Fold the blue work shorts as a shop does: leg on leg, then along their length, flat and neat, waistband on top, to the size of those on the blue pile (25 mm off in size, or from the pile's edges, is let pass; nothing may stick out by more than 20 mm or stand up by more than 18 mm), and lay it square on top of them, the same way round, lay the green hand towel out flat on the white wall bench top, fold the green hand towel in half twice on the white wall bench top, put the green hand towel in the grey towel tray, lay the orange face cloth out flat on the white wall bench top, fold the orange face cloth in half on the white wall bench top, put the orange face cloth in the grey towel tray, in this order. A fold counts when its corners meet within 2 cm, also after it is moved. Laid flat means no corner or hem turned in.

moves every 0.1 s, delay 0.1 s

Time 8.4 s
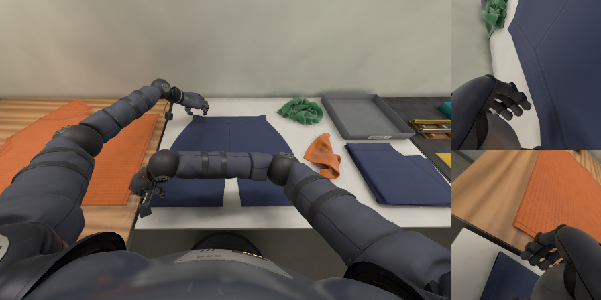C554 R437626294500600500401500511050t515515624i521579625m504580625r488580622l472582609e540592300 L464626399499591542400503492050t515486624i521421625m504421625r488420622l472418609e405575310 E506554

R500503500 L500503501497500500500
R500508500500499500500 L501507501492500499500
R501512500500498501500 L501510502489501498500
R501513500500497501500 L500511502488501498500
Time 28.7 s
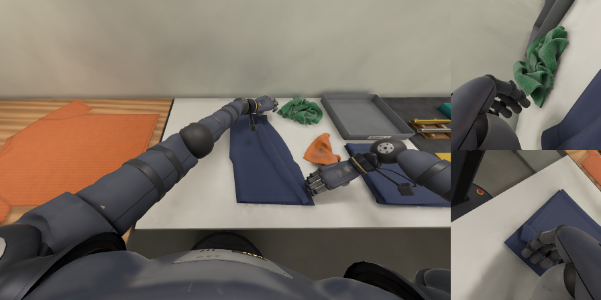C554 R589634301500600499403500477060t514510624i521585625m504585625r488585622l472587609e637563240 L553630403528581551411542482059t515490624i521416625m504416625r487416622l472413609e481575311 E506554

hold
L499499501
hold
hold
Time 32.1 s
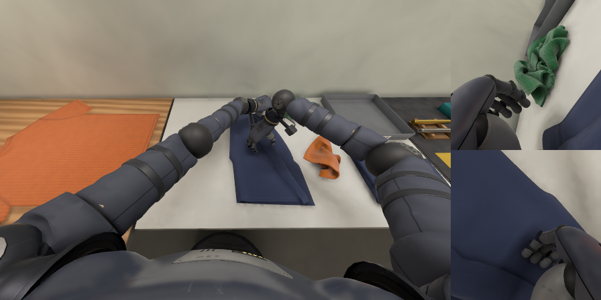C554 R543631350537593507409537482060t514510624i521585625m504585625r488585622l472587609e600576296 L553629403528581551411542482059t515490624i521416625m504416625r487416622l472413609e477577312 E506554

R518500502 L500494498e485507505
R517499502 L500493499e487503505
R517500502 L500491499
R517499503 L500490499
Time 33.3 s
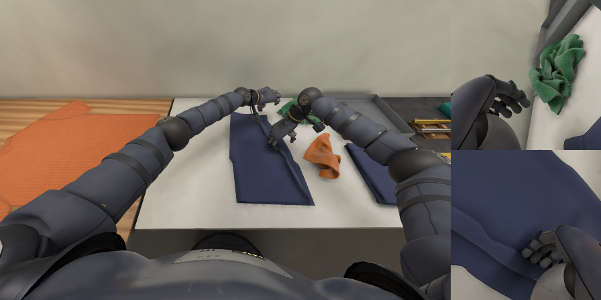C554 R566631353537593507409537482060t514510624i521585625m504585625r488585622l472587609e609574289 L551617401525584548412540476059t515490624i521416625m504416625r487416622l472413609e460573319 E506554

R512500501 L488490493495495500500
R512500501 L487491493495495500500
R511500502 L486491494496495500500
R509500501 L486491494496496500500
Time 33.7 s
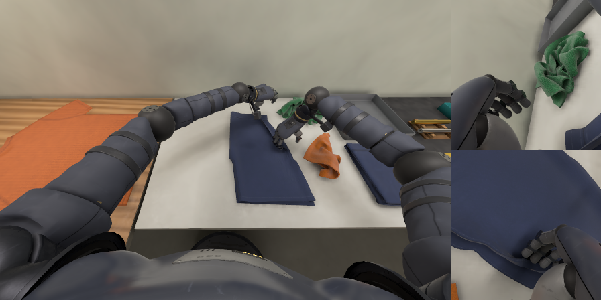C554 R571631353537593507409537482060t514510624i521585625m504585625r488585622l472587609e611574288 L546612398521587545414538467059t515490624i521416625m504416625r487416622l472413609e451569322 E506554

R509500501 L486492493496497500500
R509500501 L487491493497497500500
R509500501 L486491494497496500500
R509500501 L486492494497497500500
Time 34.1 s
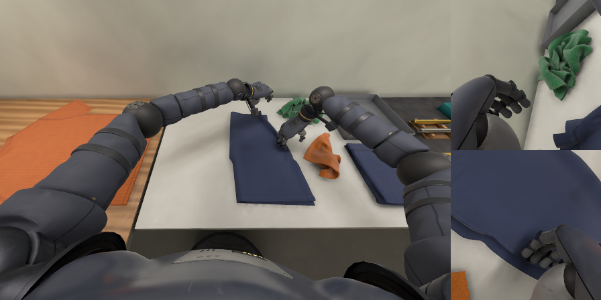C554 R575631354536593507409537482060t514510624i521585625m504585625r488585622l472587609e612574287 L540609396518589542415536461059t515490624i521416625m504416625r487416622l472413609e443567323 E506554

R508500501 L486492494497497500500
R508500501 L486492493497497500500
R508499501 L486492493497497501500
R508499501 L486493493497497501500
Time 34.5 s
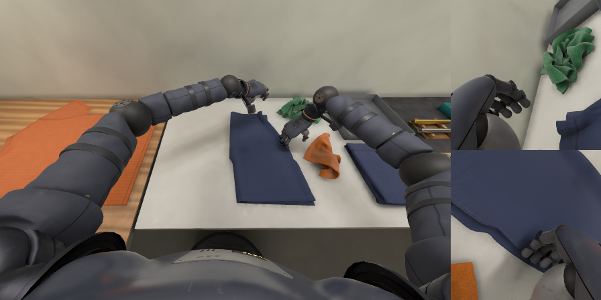C554 R579631354537593507409537482060t514510624i521585625m504585625r488585622l472587609e612573287 L533606393516591539418534455059t515490624i521416625m504416625r487416622l472413609e436566322 E506554

R507500501 L486492494497497500500
R507500501 L486492494497497500500
R507500501 L487493494498497500500e486492499
L492496496e492494500
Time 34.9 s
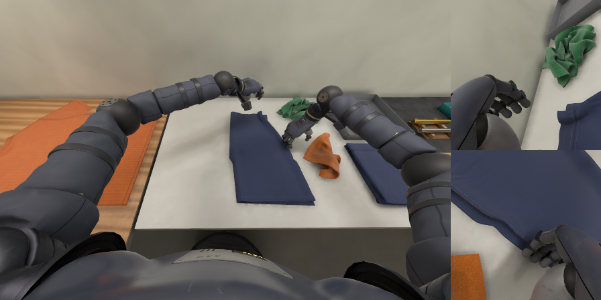C554 R582631355537593507409537482060t514510624i521585625m504585625r488585622l472587609e613573286 L527602390514592536420532450059t515490624i521416625m504416625r487416622l472413609e430564322 E506554

Le498499500
R500500500
hold
R500498500500501500500t501501500r500498500l500498500 L499500501499501501500t500497500i500503500m500503500r500503500l500503500
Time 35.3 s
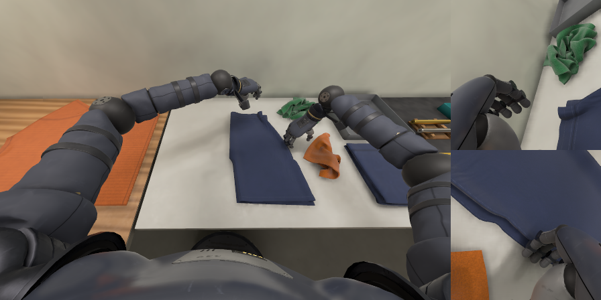C554 R583631355537593507409537482060t514510624i521585625m504585625r488585622l472587609e613573286 L526602389514592535420532449059t515490624i521416625m504416625r487416622l472413609e429564322 E506554

R499489502500506502500t501507500i500497500m500498500 L493504503498503502500t500493500m500502500l500504500
R497479506500512505500t500504500m500497500r500497500l500497500e502491502 L487507506497505503500t500496500i500504500m500503500l500502500
R494477511500515506500t500507500i500496500m500498500r500497500l500497500 L484510508496506504500t500495500i500503500r500504500l500504500
R491480515500515506500t501516497i500491499m500495499r500495500l500495500 L485510508496507504500t501485498i500509499m500505499r500506500l500506500
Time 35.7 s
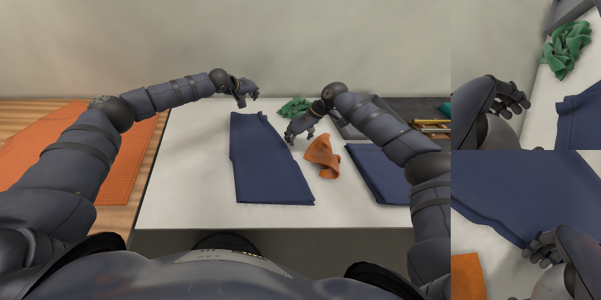C554 R582625357533594503406533493053t515514624i521582625m504583625r488582622l472584609e613570287 L522604391512594531416527452051t515486624i521420625m504418625r487418622l472416610e428562322 E506554

R488485519500515506500t500499500i500499500m500498500 L486511508496507504500t500496500i500505500m500505500l500503500
R487489521500515506500t501509499i500494500m500495500r500495500l500496500 L488511507497507504500t500497500i500505500m500505500r500505500l500503500
R486495520501515505500t499495501i500499500 L490510505497506504500m500504501l500503500
R484498519502515505500t500504500i500497500m500499500r500497500l500497500 L492508504498504503500t500496500m500501500r500503500l500505500
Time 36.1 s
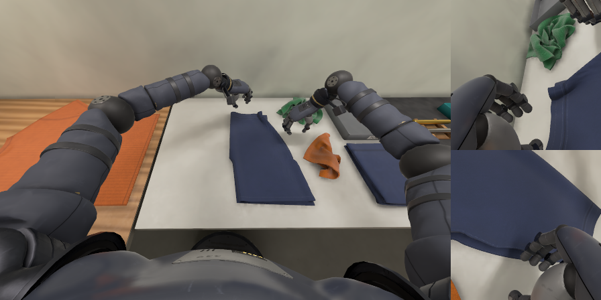C554 R577619365524597496404525515041t516522624i521577625m504579625r488577622l472579609e609570291 L516609394510596525411519460039t515479624i521426625m504424625r487425622l472421610e430564322 E506554

R479500519503514505500t501514497i500492499m500496499r500498500 L494507504499503502500t501484497i500508499m500503499
R475500521503514504500t500500501i500500501m500499500r500497500l500497500 L495506503499503502500t500500501i500501500m500501499r500502500l500503500
R471501522502513504500t500506499i500496500m500496500 L496505503499503501500t500494499i500505499m500505499
R471501523502513504500t499493502i500500501r500497500l500498500 L496506502499503501500t499507502i500499501m500502501r500502500l500502500
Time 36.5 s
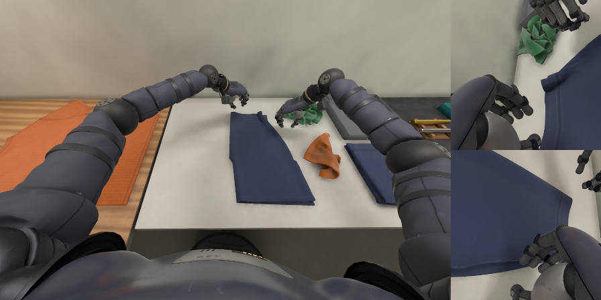C554 R567619373517598495408518536031t516528623i521572625m504576625r488574622l472576609e603571296 L514612395508597523408516464028t516472623i521430625m504426624r487427622l472426610e431565322 E506554

R471501522503512503500t500499500i500498500m500500501 L496506502499503502500t500499500m500499500
R470500522503511503500t500496501i500498500m500497500r500498500l500498500e481499512 L496505502499503502500t500494499i500502500m500499500r500502500l500502500
R470500522503512504500t500502500m500499500e481498512 L496505502499503501500t500499500i500501500m500501500
R471500521503513504500t500508499i500495499m500497499r500497500l500497500 L496506502499503501500t500495499i500504499m500503500r500502500l501502500
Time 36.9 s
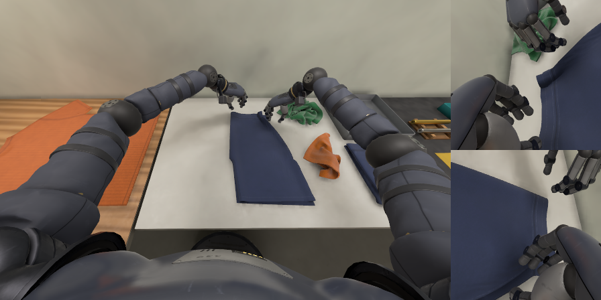C554 R554620383511599496415511552032t515525624i521570625m504573625r488571622l472574609e594571301 L512614396507598521406513468026t515470623i521432625m504427625r487429622l472428610e433567322 E506554

R472501521503513504500t500501500i500499500m500499500 L496507503499503502500t500505501i500500501m500504500
R473502520503514504500t500508498i500495499m500497499r500497500l500496500 L497508502499503502500t500499500i500501500m500499500r500503500l500503500
R478502517503514505500t500497500i500499500m500498500 L496509503499503502500t501490498i500505499m500502500
R483504514503513504500t500499500i500498500m500496500r500497500l500497500 L495511503499503501500t500498501i500504500m500504501r500505500l500505500
